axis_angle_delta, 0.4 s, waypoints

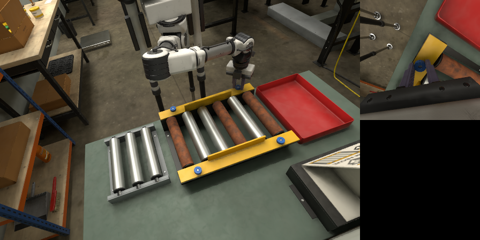R 493 217 114, -1 0 -100, 73 68 -1, 27. Base. Camera 1137 -170 768, -65 8 -76, 28 95 -15

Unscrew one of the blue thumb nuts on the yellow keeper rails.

position: 0.1 0.1 0.0; rotation: 0.01 -0.01 1.00 33.5; gripper: 2.2
